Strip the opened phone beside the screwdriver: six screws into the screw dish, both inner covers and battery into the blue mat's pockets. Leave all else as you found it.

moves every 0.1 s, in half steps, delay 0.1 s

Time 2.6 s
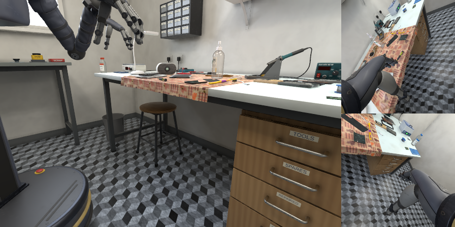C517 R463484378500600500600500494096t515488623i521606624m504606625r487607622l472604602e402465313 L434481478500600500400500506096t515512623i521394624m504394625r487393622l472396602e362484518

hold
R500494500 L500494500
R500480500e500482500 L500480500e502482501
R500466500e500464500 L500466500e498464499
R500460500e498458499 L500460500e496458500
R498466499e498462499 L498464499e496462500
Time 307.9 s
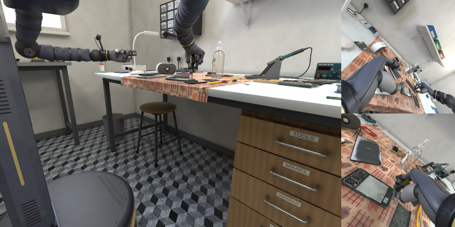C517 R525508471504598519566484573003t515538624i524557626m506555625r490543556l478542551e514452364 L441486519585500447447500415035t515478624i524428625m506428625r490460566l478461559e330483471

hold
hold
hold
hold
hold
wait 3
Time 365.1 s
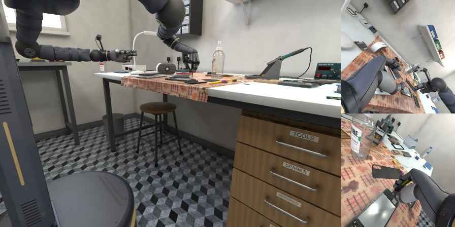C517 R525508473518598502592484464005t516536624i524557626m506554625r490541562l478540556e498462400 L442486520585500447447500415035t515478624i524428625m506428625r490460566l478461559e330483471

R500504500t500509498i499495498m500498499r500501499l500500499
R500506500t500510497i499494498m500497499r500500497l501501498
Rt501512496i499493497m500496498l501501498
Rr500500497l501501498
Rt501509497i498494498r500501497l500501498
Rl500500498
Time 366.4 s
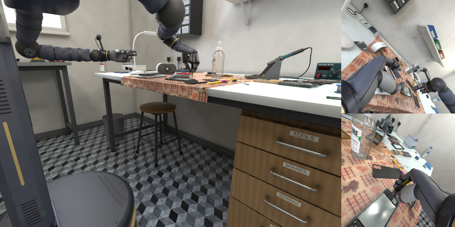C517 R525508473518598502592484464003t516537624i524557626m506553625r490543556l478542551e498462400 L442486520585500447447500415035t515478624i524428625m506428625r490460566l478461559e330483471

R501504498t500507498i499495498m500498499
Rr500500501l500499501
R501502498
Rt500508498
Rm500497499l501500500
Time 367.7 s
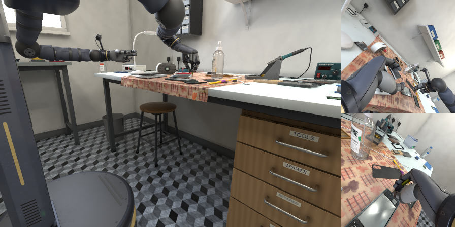C517 R525508473518598502592484464004t516536624i524557626m506554625r490542559l478541553e498462400 L442486520585500447447500415035t515478624i524428625m506428625r490460566l478461559e330483471

Rt501512496i498493497m500496498r500501499l500500499
Rt501513496m500495498r500501498l500501498
Rt501511496m500496498r500501497
Rt501510497i499493498l500501498
Rr500501498
R501504498
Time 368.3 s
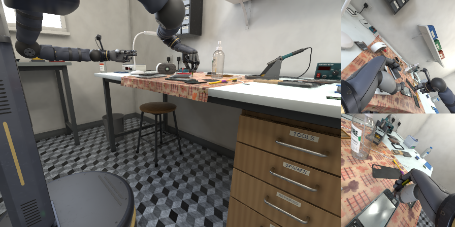C517 R525508473518598502592484464003t517537624i524557626m506553625r490543557l478542552e498462400 L442486520585500447447500415035t515478624i524428625m506428625r490460566l478461559e330483471

Ri498494498m500497499
R501502498t500509497
Rt500508497i498495498m500498499
R500504500t500507498r500500501l501500501
R500506500t500506498i499496498r500499502
Rt500508498i499495498l501499501
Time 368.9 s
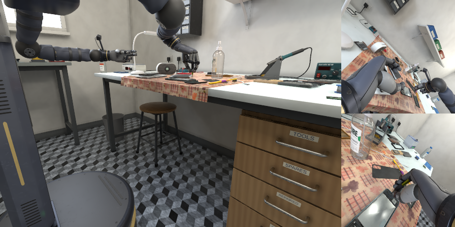C517 R525508472518598502592484464004t517536624i524557626m506553625r490543557l478542552e498462400 L442486520585500447447500415035t515478624i524428625m506428625r490460566l478461559e330483471

Rt500510497i499494498m500497499r499500500
Rt501512496i498493498m500496498l500500499
Rr500501498
hold
Rt500510497
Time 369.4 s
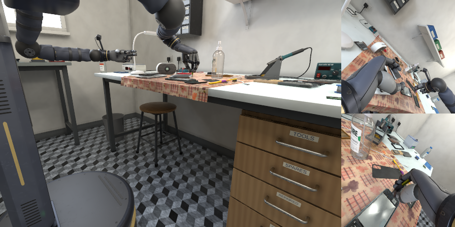C517 R525508472518598502592484464003t517537624i524557626m507553625r490543556l478541551e498463400 L442486520585500447447500415035t515478624i524428625m506428625r490460566l478461559e330483471

Rt500509497i499494498m499497499
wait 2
R501514498t500508498
R499522497m500498499
R499524497r500500501
Rt499507498i498495498l500500501
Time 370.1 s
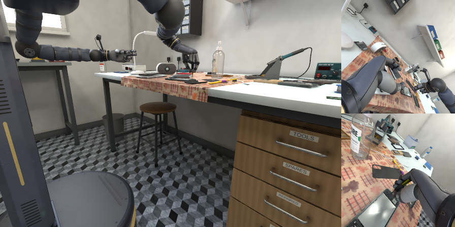C517 R525508472519598503592483464003t517537624i525557626m506553625r490543556l478541551e498463400 L441486519585500447447500415035t515478624i524428625m506428625r490460566l478461559e330483471

Rt499505498r500499501
Ri499496499r500499501l501499502
Rt499505499m500499500r500499502
Rt499508498i499494498m500498499
Rt500510497m500497498r500500499l500501499
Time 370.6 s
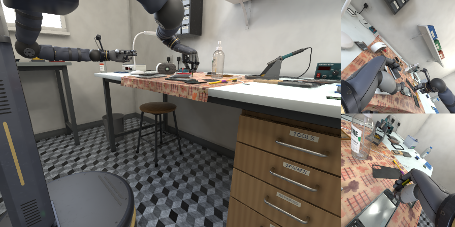C517 R525508473519598503592483464003t516537624i525557626m506553625r490542558l479540553e498463400 L441486519585500447447500415035t515478624i524428625m506428625r490460566l478461559e330483471

Rt499508498m500497499r500501498
Rt499506498i498495498m500498499
Ri498496499r499500500
Rt499504499m500499500r500499501l500499501
Ri499496499r500499502l501499502
hold
Rt499504499r500500502l501500502
Rt499503499m501500500r500500502
Rt499502499i499497499r500499502l500499502
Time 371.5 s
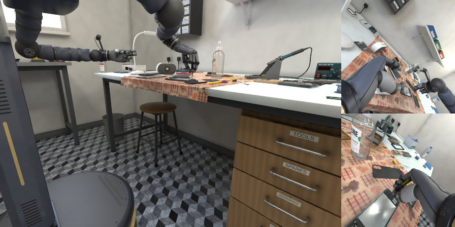C517 R525508473519598503592483464004t516537625i524557626m506553625r490542559l479540554e498463400 L441486519585500447447500415035t515478624i524428625m506428625r490460566l478461559e330483471

Rr500499502l500499502
Rr500499502
Rt499503499l500500501
Rt499505498i499496498m500499499
Rt499506498i499495498m500498499r500501499l500500499
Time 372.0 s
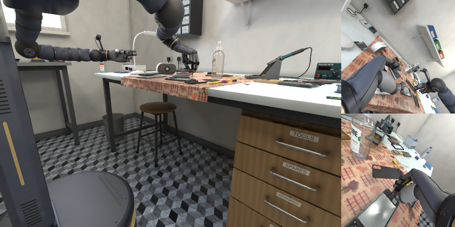C517 R525508472519598503592483464004t516536624i524557626m506553625r490540563l478540556e498463400 L441486519585500447447500415035t515478624i524428625m506428625r490460566l478461559e330483471

Rt500507498r500501498l501501498
Rt500511497i498493498m499496498r500500497
Rt500515495i498491497m499494497r500500497l501501498
Rl500500498
Rt500513496i498492497m500496498r500501497l500500498
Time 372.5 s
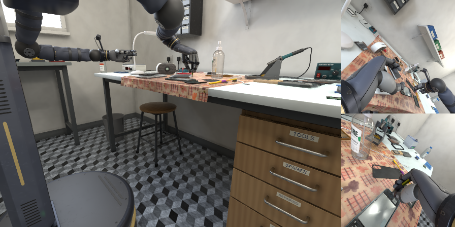C517 R525508473519598503592483464002t516537624i524557626m506553624r490541559l479541554e498463400 L441486519585500447447500415035t515478624i524428625m506428625r490460566l478461559e330483471

Rt500511496l500500498
Rt500510497i498493498l500501498
Rt500509497i498494498m500497499r499501499
Rt500508498m500498499r499501499
Rt500507498i499495498
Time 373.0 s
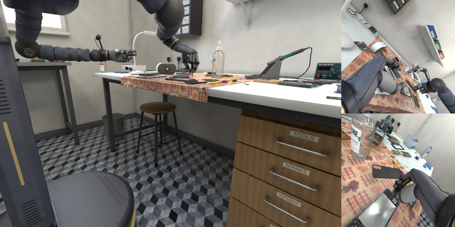C517 R525508473519598503592483464003t516537624i524557626m506553625r490542557l478541551e498463400 L441486519585500447447500415035t515478624i524428625m506428625r490460566l478461559e330483471

Rt500506498
Rm500499499r500500501l500500501
Rt499505499i499496499r500500502
Rt500507498i498495498m500498499l501499502
Rt500510497i498493498m500496499l501500501
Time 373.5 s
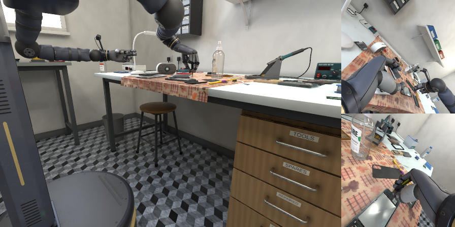C517 R525508473519598503592483464004t516537624i525557626m506553624r490542558l478541552e498463400 L441486519585500447447500415035t515478624i524428625m506428625r490460566l478461559e330483471

R500522496t500509497i498494498m500497499r500500499l500500499
Rt500508497
Rt500507498i499495498m500498499
Rt499506498l501500500
Rr500500501l501500501
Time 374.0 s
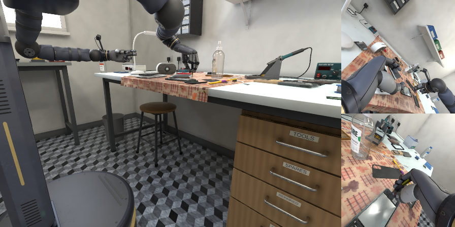C517 R525508472519598503592483464003t516537624i524557626m506553625r490542557l478541552e498463400 L441486519585500447447500415035t515478624i524428625m506428625r490460566l478461559e330483471

hold
Rt500508498
Ri498494499r500500499
Rl500500499
Ri498494498
Rt499506498i499495498
Rt499504498i499496498m500499499r500500501l501500501
Rt499503499r500499502l501499502
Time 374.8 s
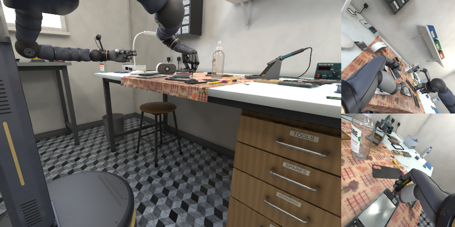C517 R525508472519598503592483464003t516537624i524557626m506553625r490542557l478541552e498463400 L441486519585500447447500415035t515478624i524428625m506428625r490460566l478461559e330483471

Rm501500500r500499503l501499503
Rt500507498i499495498m500498499
Rt500511497i498493498m500496499r500501500l500501500
Rm500496498r500501498l500501498
hold
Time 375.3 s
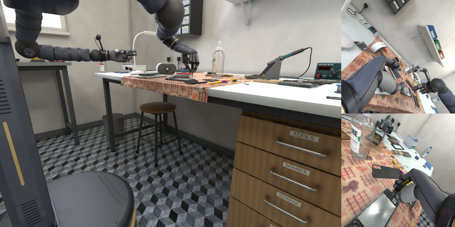C517 R525508472519598503592483464003t516537624i525557626m506553625r490541560l479540554e498463400 L441486519585500447447500415035t515478624i524428625m506428625r490460566l478461559e330483471

Rt500508497m500497499r500501497l500501498
Rt499506498i499495498m500498499
R500522496t499505499m500499500r499500500l501500500
Rt499504499i499496499r500499502l501499502
Rr500499503
Rt499503499l500499502
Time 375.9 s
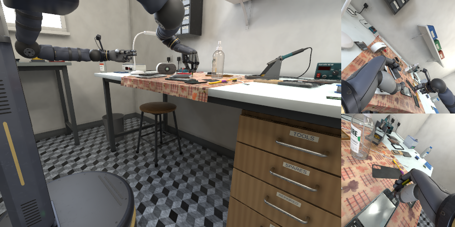C517 R525508472519598503592483464004t516536625i525558626m506553625r490542558l479541553e498463400 L441486519585500447447500415035t515478624i524428625m506428625r490460566l478461559e330483471

R502522497i499496499m500500499r500499502l500499502
Rt499502499r500499502l500499502
Ri499497499r500499503l501500502
Rm500500501l501500502
Rt500506498i499495498m500499500r500500501
Rt500509498i498494498m500497499r500501498l500500499
Rr500500497l500500498
Rr500500497
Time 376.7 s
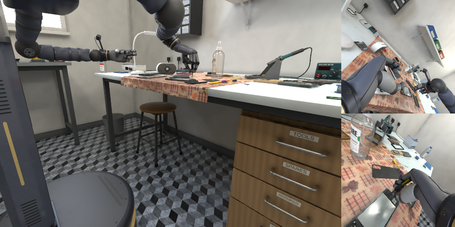C517 R525508472519598503592483464004t516536624i524557626m506553625r490541562l479540556e498463400 L441486519585500447447500415035t515478624i524428625m506428625r490460566l478461559e330483471

Rt500507498r500500497l500501498
Rt500506498i499495498m500499499
Rt499504499r500501499
Rt499503499i499496499m499500500r500500501l501500501
R500522496r500500503l501499502
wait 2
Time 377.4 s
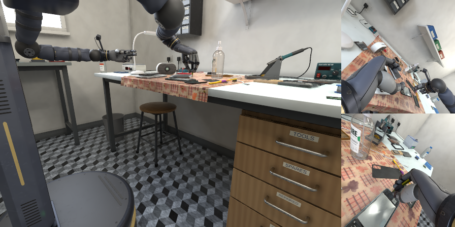C517 R525508472519598503592483464005t516536625i524558626m506553625r490541560l479540554e498463400 L441486519585500447447500415035t515478624i524428625m506428625r490460566l478461559e330483471

Rm501500500l500500501
Rr500500501
Rt500503499l500500501
Ri499497499r500499501
Rt500502499r500499501l500500501
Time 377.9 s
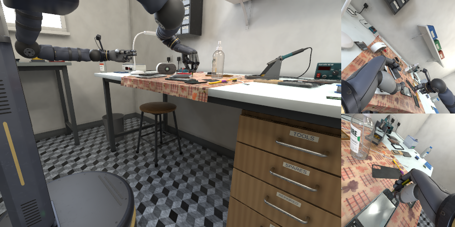C517 R525508472519598503592483464005t516536625i524558626m506553625r490541562l479540556e498463400 L441486519585500447447500415035t515478624i524428625m506428625r490460566l478461559e330483471

Rt500503499i499496499
Rt500505499m500499500
Rt500508498i499494498m499498499r499501499l500500499
Rr500500497l500500498
Rt500506498
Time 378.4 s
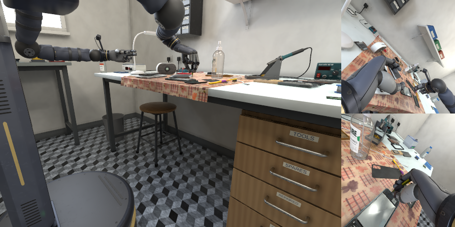C517 R525509472519598503592483464004t516536625i524558626m506553625r490540563l478540557e498463400 L441486519585500447447500415035t515478624i524428625m506428625r490460566l478461559e330483471

Ri499495498r500501498l501501498
Rt500505498m501500500
hold
R501516498t500508498i498494498m500499500e502498501
R500508500t500511497i498493498m500497499r500501498l500500498e503494502
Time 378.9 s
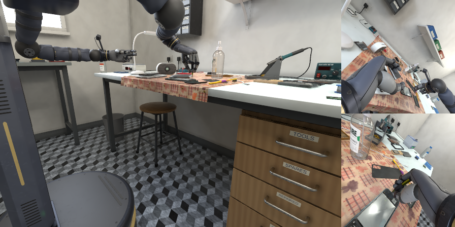C517 R525509472519598503592483464004t516536624i525558626m506552624r490541560l479541554e498463400 L441486519585500447447500415035t515478624i524428625m506428625r490460566l478461559e330483471

R502502501t500512496i498492497
R500502500r500501497
Rt501509498i498493498m500498499l500501498
Rt501507498i498494498m499499499l500501499
R500502500t501506498
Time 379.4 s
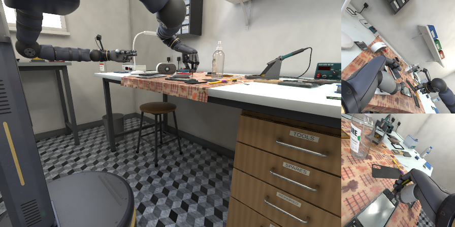C517 R525508472518598502592484464003t515537624i525558626m507552624r490543557l478541552e499462400 L442486520585500447447500415035t515478624i524428625m506428625r490460566l478461559e330483471

Rt501504499i499495498m499500500r500500502l500499502
Rm500501500r500499503
Rl501499503
Rm501500500
Rt501506498i499494498
Rm500499500
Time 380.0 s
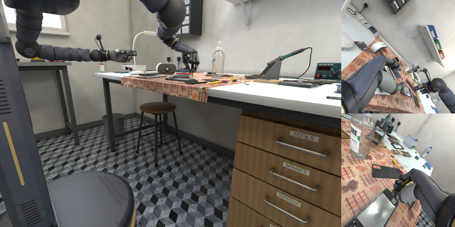C517 R525508472518598502592484464004t515536625i524558626m506553624r490542560l479540554e499462400 L442486520585500447447500415035t515478624i524428625m506428625r490460566l478461559e330483471

Rl500500499
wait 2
Rt501503499i499497499
Rt500500501i500501500l500500501
Rt500499500i500502500m500502500
Rt500497500i500503500m500503500
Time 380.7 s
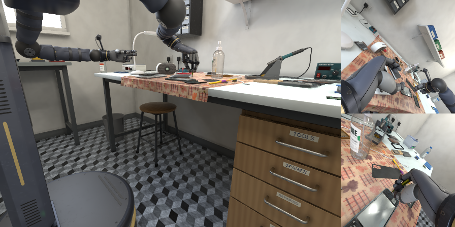C517 R525508472518598502592484464005t515536625i525559626m506552624r490542560l479540554e499462400 L442486520585500447447500415035t515478624i524428625m506428625r490460566l478461559e330483471

Rt500496499i500504500m500505500
Rt500495500i500504500m500508501r500500502l500500501
Rt500497500i499502500l500500502
Rr500500503
Rm500502500l500500502
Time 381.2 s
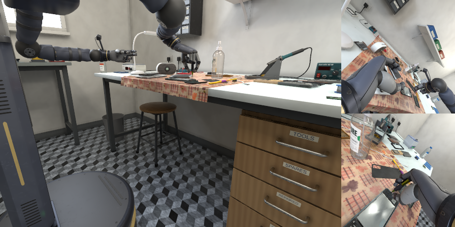C517 R525508472518598502592484464016t515531624i525564626m506560625r490542561l478540555e499462400 L442486520585500447447500415035t515478624i524428625m506428625r490460566l478461559e330483471

Ri500499499r500500502
Rr500500502l500500502
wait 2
R501508503500490500500r500499502l501499501
R502514504500478500500
R502512501500474500500
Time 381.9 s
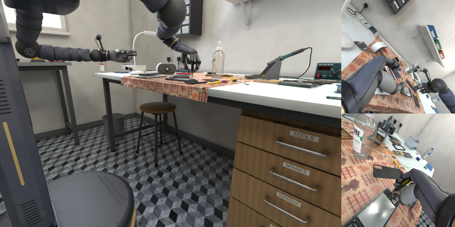C517 R525508473518598503594483469017t515531624i524563625m506562625r490541565l478540559e499462399 L442486520585500447447500415035t515478624i524428625m506428625r490460566l478461559e330483471

R501512498499472502500
R502512497499474502500
R499512497499478502500
R499512497499486502500
hold
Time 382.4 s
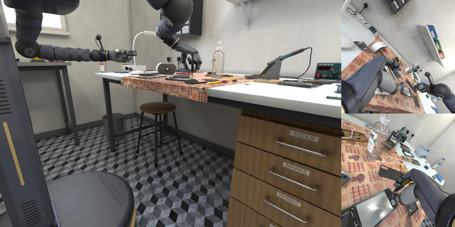C517 R525508473517598507598483491017t515531624i524563625m506562625r490540566l479539559e503461392 L442486520585500447447500415035t515478624i524428625m506428625r490460566l478461559e330483471

hold
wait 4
Rt500505500i500496500m500495500
hold
Rt500505500i500496500m500495500
Rt500501500i499499500m501500500
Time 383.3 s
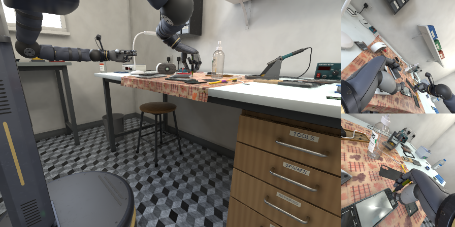C517 R525508473517598507598483491011t515534625i524560625m506559625r490540566l479539559e503461391 L442486520585500447447500415035t515478624i524428625m506428625r490460566l478461559e330483471

Rt500506498i499497499m500498499r500500499
Rt501513495i498494498m500494497r500500497l500500497
Rt502519493i498491497m499491496
Rr500500497l501500497
Ri499491497r500500497l501501498
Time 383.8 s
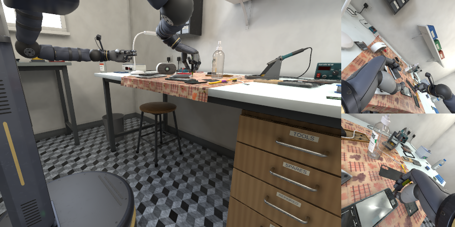C517 R525508473517598507598484491004t515538624i523558625m506555624r491540563l479539557e503461391 L442486520585500447447500415035t515478624i524428625m506428625r490460566l478461559e330483471

Ri499490496l501501498
Rr499500497l500500498
Rt502517493r499500497l500500498
hold
R500510500m500495498r500501497l500501498
